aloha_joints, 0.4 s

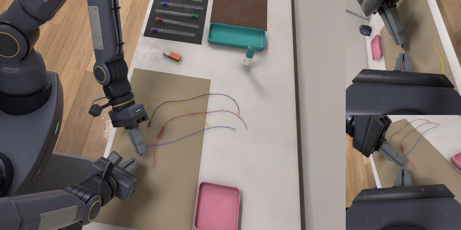R joints 15 40 16 126 96 21 11, 424 -28 45, 31 75 -59, 93 -38 0, 4. L joints 8 40 17 130 -27 -21 81, 431 23 37, 45 -61 -65, -65 27 -71, 4. Torso joints 465. Camera 551 -404 885, -5 54 -84, 99 16 4
[0.147, 0.703, 0.292, 2.277, -0.465, -0.362, 1.420, 0.03, 0.260, 0.693, 0.278, 2.199, 1.678, 0.374, 0.197, 0.03, 0.465]

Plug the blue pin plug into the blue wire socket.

[0.166, 0.712, 0.294, 2.284, -0.483, -0.415, 1.407, 0.00, 0.260, 0.693, 0.277, 2.198, 1.677, 0.376, 0.197, 0.00, 0.465]
